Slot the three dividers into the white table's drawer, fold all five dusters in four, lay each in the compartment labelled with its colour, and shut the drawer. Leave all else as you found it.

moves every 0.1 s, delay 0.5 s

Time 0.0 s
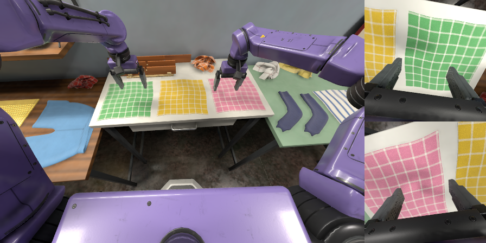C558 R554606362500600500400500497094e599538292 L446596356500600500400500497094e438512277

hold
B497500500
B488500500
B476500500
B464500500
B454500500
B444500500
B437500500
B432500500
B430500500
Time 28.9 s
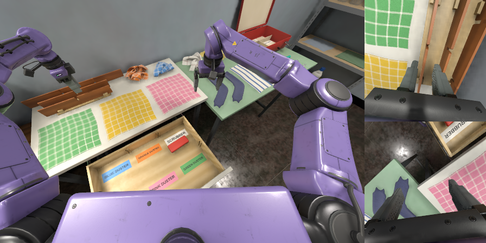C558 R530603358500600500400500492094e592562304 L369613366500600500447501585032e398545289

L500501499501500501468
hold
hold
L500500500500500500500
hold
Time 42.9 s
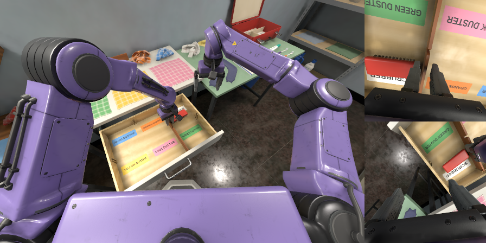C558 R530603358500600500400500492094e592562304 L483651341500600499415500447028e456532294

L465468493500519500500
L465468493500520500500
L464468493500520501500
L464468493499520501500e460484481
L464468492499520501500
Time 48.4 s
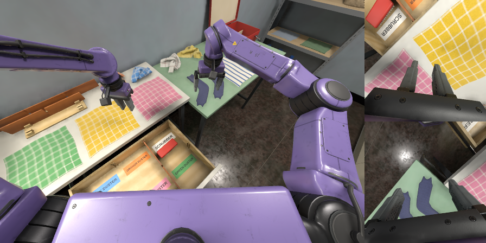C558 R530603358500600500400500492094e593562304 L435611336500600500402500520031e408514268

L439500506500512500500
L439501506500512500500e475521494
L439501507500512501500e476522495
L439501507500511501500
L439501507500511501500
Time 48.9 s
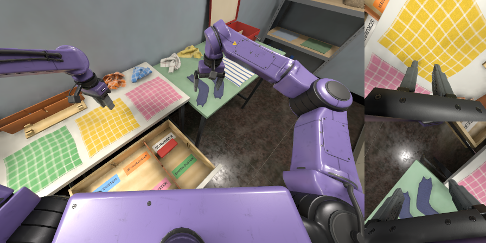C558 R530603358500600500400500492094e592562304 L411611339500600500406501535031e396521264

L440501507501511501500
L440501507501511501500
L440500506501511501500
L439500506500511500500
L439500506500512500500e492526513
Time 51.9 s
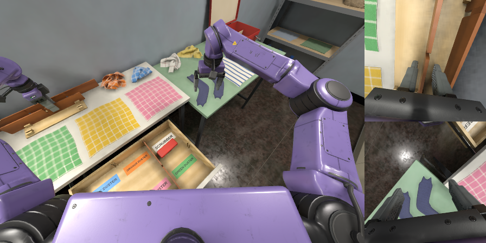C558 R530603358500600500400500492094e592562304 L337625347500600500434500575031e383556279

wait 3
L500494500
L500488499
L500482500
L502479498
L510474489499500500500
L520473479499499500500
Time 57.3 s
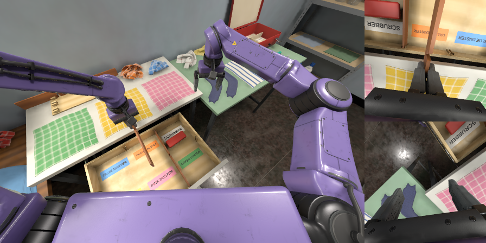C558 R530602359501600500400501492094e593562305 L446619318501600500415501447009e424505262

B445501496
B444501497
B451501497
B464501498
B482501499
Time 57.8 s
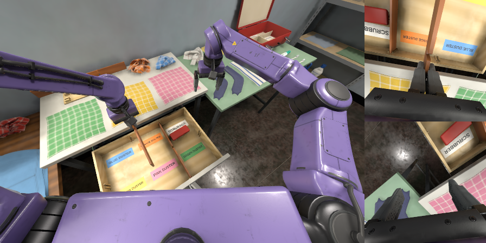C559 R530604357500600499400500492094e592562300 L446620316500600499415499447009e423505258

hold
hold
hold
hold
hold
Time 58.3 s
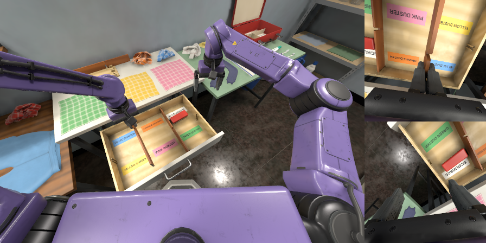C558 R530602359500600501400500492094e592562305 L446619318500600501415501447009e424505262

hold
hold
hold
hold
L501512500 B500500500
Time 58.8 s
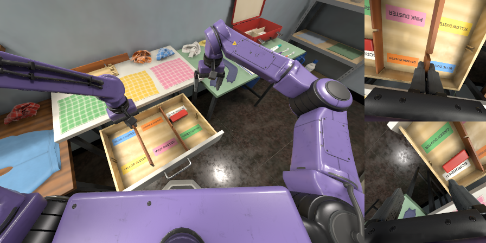C558 R530603358500600500400500492094e592562305 L446619318500600500415500447009e423505262

L501524501
L502535502500501500500
L502537503
L501527502
L500515500
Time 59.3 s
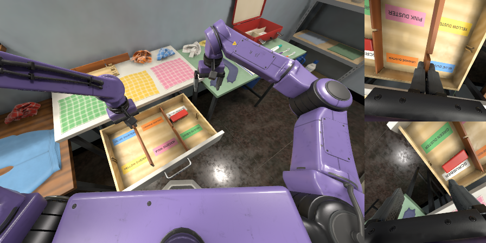C558 R530603358500600500400500492094e592562304 L446619318500600500415500447009e423505262

L500505499
L500501499500500500500
hold
L500500500
L500501500
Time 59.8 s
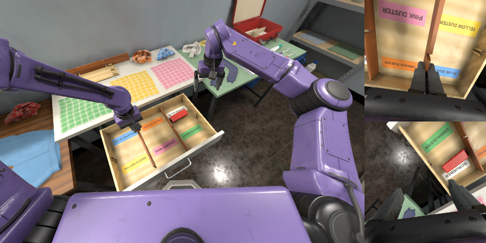C558 R530603358500600500400500492094e592562304 L446631319500600500415500448009e427509271

L500504499
L500508499
L500512500
L500513500
L500514501
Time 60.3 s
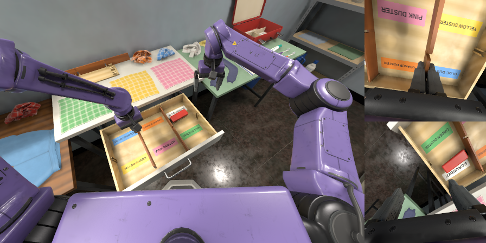C558 R530603358500600500400500492094e592562304 L446631319500600500415500448009e427509272

L500514500
L500514500
L500514499
L500513500
L500514500
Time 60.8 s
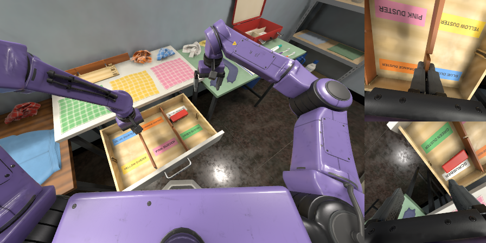C558 R530603358500600500400500492094e592562304 L446635319500600500415500448009e428511274

L500513500
L500514500
L500514500
L500513500
L500510499
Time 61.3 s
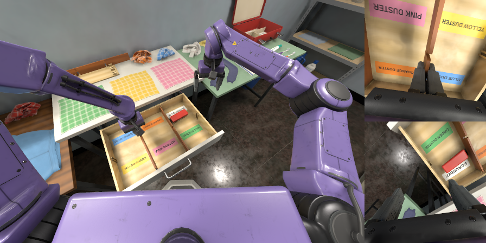C558 R530603358500600500400500492094e592562304 L446641318500600500415500448009e430513278

hold
hold
hold
hold
L500503500
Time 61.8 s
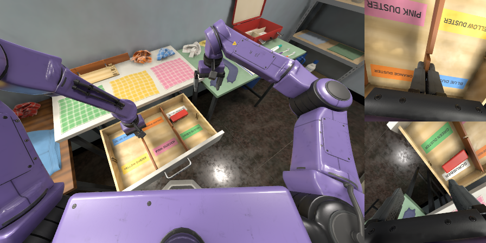C558 R530603358500600500400500492094e592562304 L446646319500600500415500448009e432516282

L500507500
L500511500
L500513500
L500513500
L500513500
L500513500
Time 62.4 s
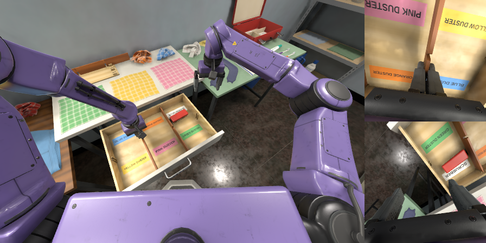C558 R530603358500600500400500492094e592562304 L446648319500600500415500448009e432518284

L501513500
L501513500
L501512500
L500509500
hold
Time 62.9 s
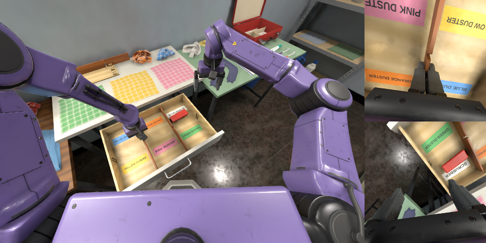C558 R530603358500600500400500492094e592562304 L446653318500600500415500448009e434521287

hold
hold
hold
L499501502
L498500504
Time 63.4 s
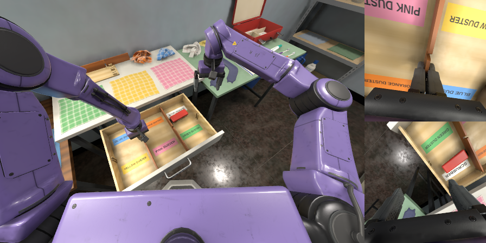C558 R530603358500600500400500492094e592562305 L446657319500600500415500448009e435524290

L495499508e491503501
L492499513e488504502
L490499516e486505503
L489500518e487506503
L489500518e488506503
L489500518e489506503
L489500518e488506503
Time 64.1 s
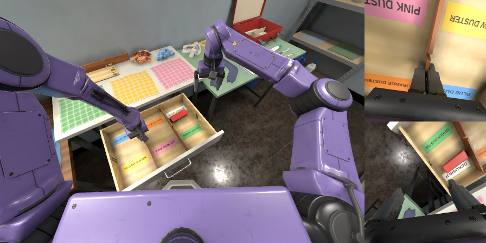C558 R530603358500600500400500492094e592562305 L446657320500600500415500448009e433524291

L489500518e489507503
L489500518e490507503
L489500517e490507503
L489499517
L489499517
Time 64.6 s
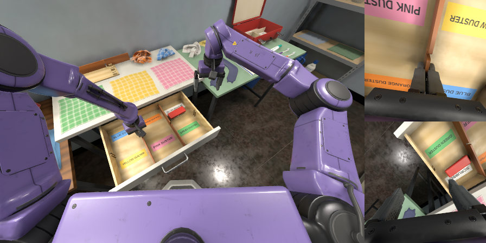C558 R530603358500600500400500492094e592562305 L442657326500600500415500448009e428527292

L490499516
L492500513
L495500509
hold
hold
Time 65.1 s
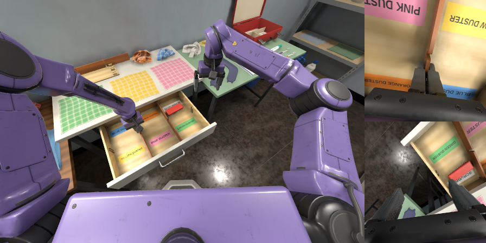C558 R530603358500600500400500492094e592562305 L438657333500600500415500448009e424529293

hold
hold
L500500501500500500523
hold
L500500500
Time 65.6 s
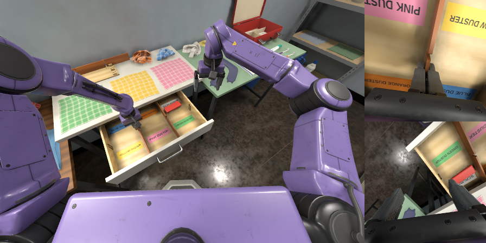C558 R530603358500600500400500492094e592562304 L435657336500600500415500448009e423531293

hold
L500492499
L501480499
L501467499
L501459498
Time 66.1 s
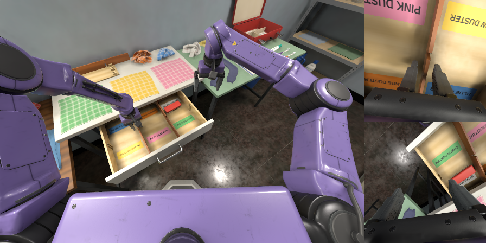C558 R530603358500600500400500492094e592562304 L435657337500600500415500448032e423531293

L503455495500502500500
L506454490500506500500
L509453485500510500500e492472467
L511452482500513500500e491474465
L511452481500514500500e490476463
L511452481499515501500e491478463
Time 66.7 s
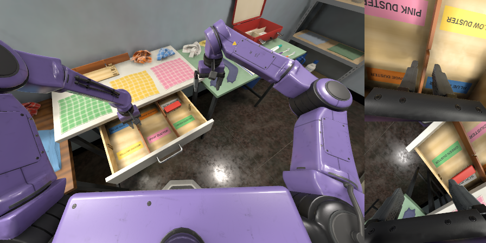C558 R530603358500600500400500492094e592562304 L435647337500600500415500448032e422524287

L511452481499515501500
L512452481499515500500
L510460484499512500500
L507474489
hold
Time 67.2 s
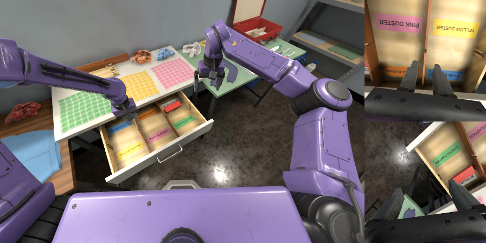C558 R530603358500600500400500492094e592562304 L439629331500600501408501460032e419513274

L501496498
L500499500
hold
hold
B504500500
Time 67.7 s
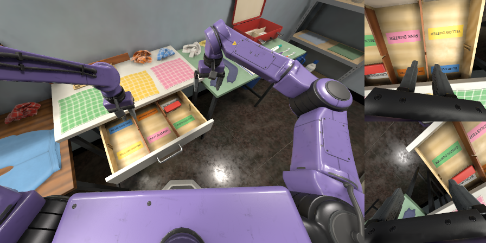C558 R530603358500600500400500492094e592562305 L443613325500600500403500475032e416508263

B514500500
B529500500
B544500499
B556500499
B562500499
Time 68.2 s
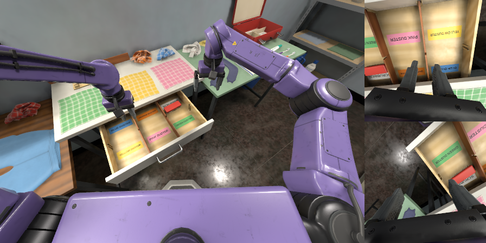C558 R530603358500600500400500492094e592562304 L443613325500600500403500476032e416508262

B562500499
B557500499
B548500499
B536500499
B520500499
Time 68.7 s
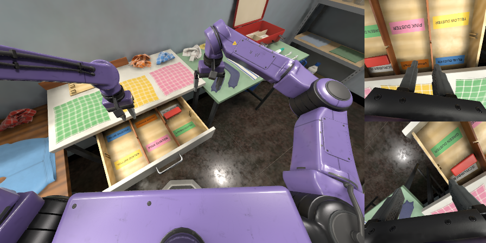C558 R530603358500600500400500493094e592562308 L443613325500600500403500476032e416508266

B512500495
B518500482
B532499467
R502503505 L502502505 B541498458
R503506508 B538499462
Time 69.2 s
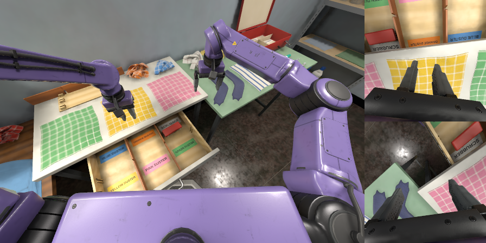C559 R530603358500600500400500492094e592562303 L443613324500600499403500476032e416508261

B525499476
hold
R497493489 L498496489
hold
L499498496
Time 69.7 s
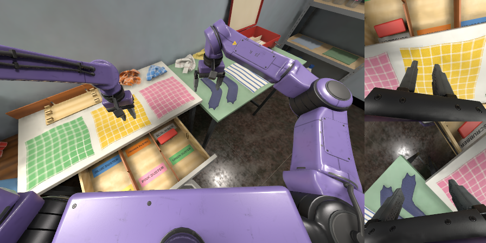C558 R530602359501600501400501493094e593562306 L443612325500600500403500476032e417508264

hold
hold
hold
hold
hold
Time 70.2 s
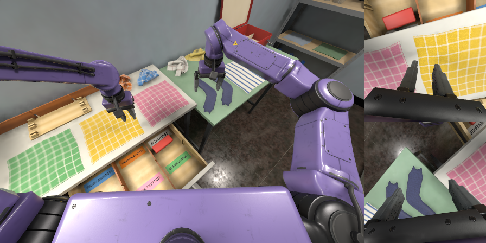C558 R530601359500600501400501492094e593562307 L443612325500600501403500476032e417508265

hold
hold
hold
hold
L482499503500505501500
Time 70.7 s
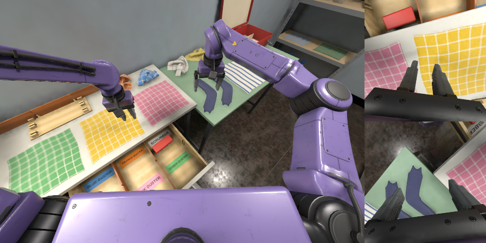C558 R530602358500600500400500492094e592562305 L443613325500600500403500476032e416508263

L465499507501511501500
L449499512501515502500
L442499513501517502500
L441499513500517502500e465516494
L441498512500518502500e465518493
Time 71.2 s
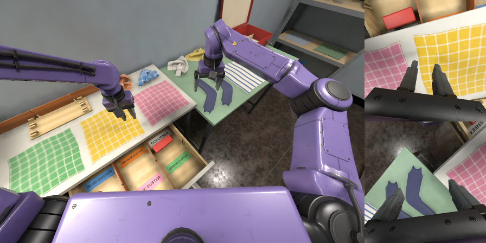C558 R530603358500600500400500492094e592562304 L443613325500600500403500476032e416508262

L441499513501518503500e466519493
L441499513501518503500e469519493
L441499513501517503500e471520494
L441499513501517503500
L441499513501517503500
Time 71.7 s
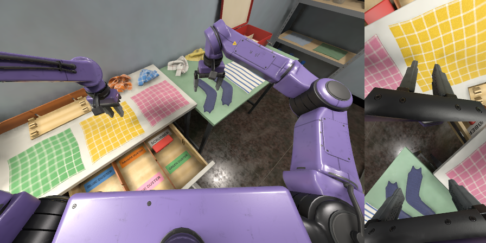C558 R530603358500600500400500492094e593562304 L424612329498600501400498495032e404513260

L441499513501518503500
L441498513501518502500
L441498513501518502500e478524499
L441498513501517502500e479525501
L441499513501517503500e481526503
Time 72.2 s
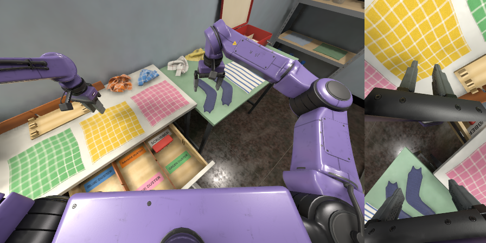C558 R530603358500600500400500492094e592562304 L401612334496600503402495519032e392521258

L442499513501517503500e485524505
L442498514501518503500e487524508
L442498514501518503500e490524511
L441498514501518503500e492524514
L441498513501517503500
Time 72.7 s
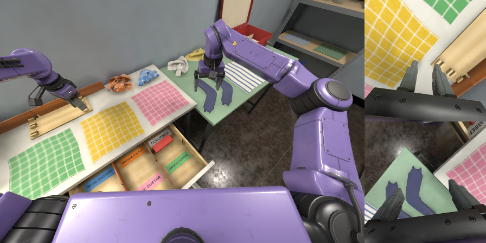C558 R530603358500600500400500492094e592562304 L378611339495600505409493542032e383530257

L442498514501517503503
L442498514501517502500
L445498514501517502500
L460498511502513502500
L477499507
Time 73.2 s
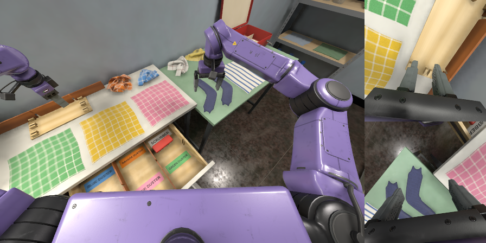C558 R530603358500600500400500492094e592562304 L356611345493600507422490562032e379540262

hold
hold
hold
hold
hold
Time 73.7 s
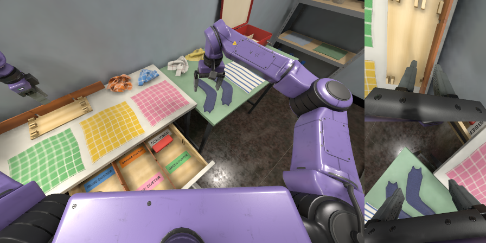C558 R530603358500600500400500492094e593562304 L335610349493599509437488577035e381548271

hold
hold
L500512502
L498523505
L498532506
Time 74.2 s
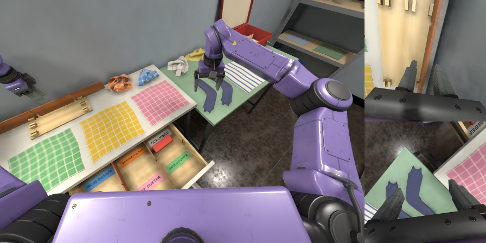C558 R530603358500600500400500492094e592562304 L334610350492599511439487578035e381548272

L497532505
L498530504
L498526502
L499519501500500500500
hold
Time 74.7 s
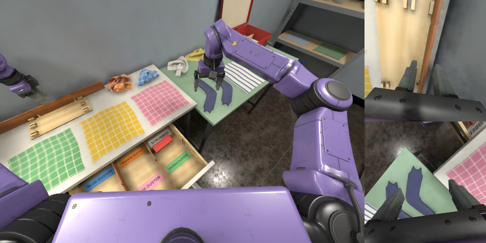C558 R530603358500600500400500492094e592562305 L334614351492599510439487578035e381549273

hold
hold
hold
L500500500500500500480
hold
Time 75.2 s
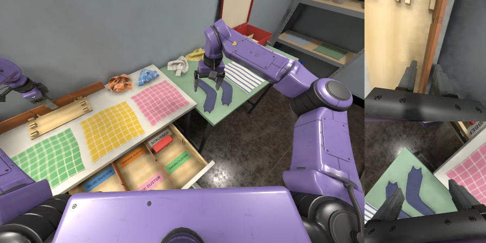C558 R530603358500600500400500492094e592562304 L333625352492599510439487578035e382555276

hold
L500500500
hold
L500499500500500500485
hold
hold
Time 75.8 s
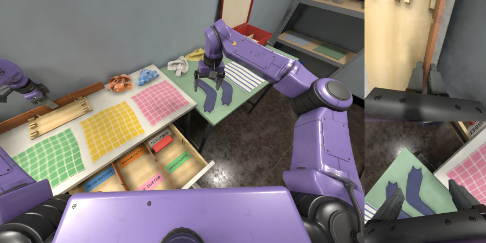C558 R530603358500600500400500492094e592562304 L333625352492599510439487578015e382555277

hold
hold
hold
hold
hold
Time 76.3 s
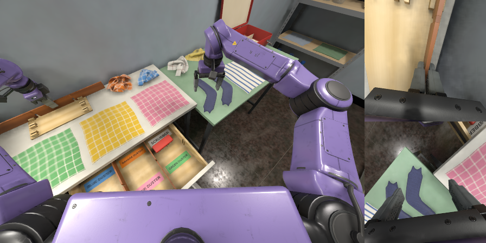C558 R530603358500600500400500492094e592562304 L333625352492599510438487578009e382555277

L501494499
L501488498
L502483498
L503480496
L507478491497500498500
L512476485494500495500
L516475480492500494500
L517476479491500493500
L513482484493500495500
L508489490
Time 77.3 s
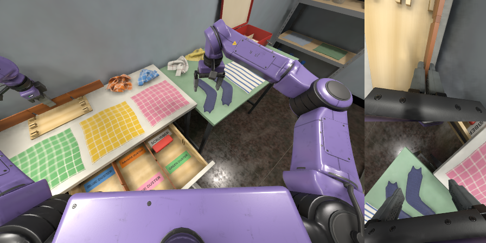C558 R530603358500600500400501492094e592562304 L333621351492599510438487578009e382553275

hold
L501498499499500499500
hold
hold
hold
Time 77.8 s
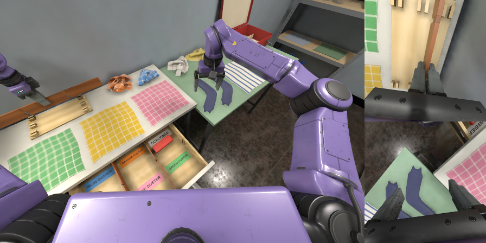C558 R530603358500600500400500492094e592562304 L338612345499600502438498578009e381548272

L513500489e490493477
L527501478e483488458
L539501468e478488443
L544501463
L545502463
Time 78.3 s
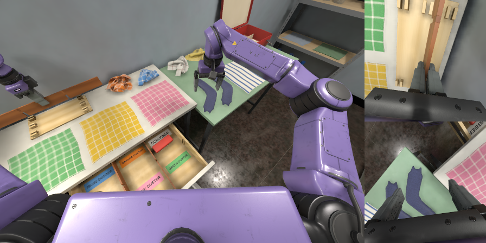C558 R530603358500600500400500492094e592562304 L339611344500600500438500578009e381548272

L546503467e497482459
L549504474e517457479
L552503481e531441495
L555503486e537442504
L557503489e536453507
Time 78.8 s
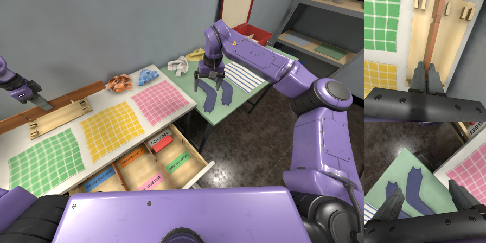C558 R530603358500600500400500492094e592562305 L349612335499600501438499578009e374545254

L558504492e534461508
L558505493
L558505493
L559505493
L559504493
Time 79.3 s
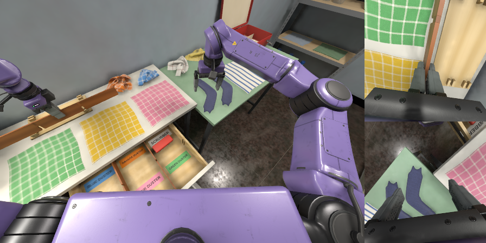C558 R530603358501600500400501493094e592562304 L367613327500600500438500579009e380531248

L559504494
L559504494
L559505494e520488510
L559505494e521489511
L559505493e518493512
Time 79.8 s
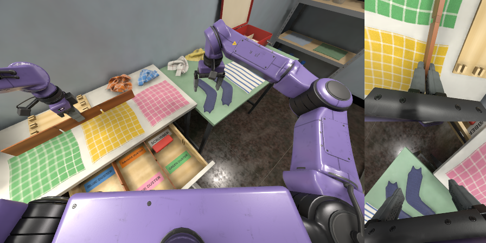C558 R530603358501600500400501492094e592562304 L391615324500600500438500578009e393517252

L559504494e519493513
L559504494e521493515
L559504494e525493516
L559504494e528493517
L559505494e530494517
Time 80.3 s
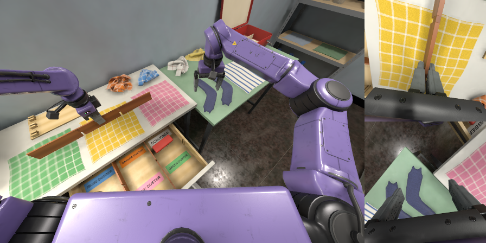C558 R530603358501600500400501492094e592562304 L414617322500600500438500578009e402512256

L558504494e531494517
L545503495e525496514
L528502497e515498508
hold
hold
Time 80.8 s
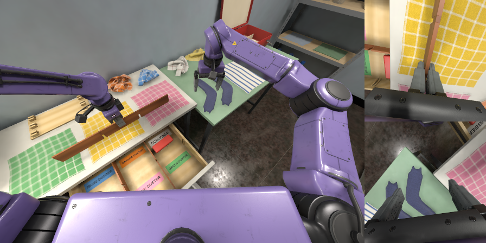C558 R530603358501600500400501492094e592562304 L437619319500600500438500578009e412509262

hold
hold
hold
hold
L500499500 B498500500
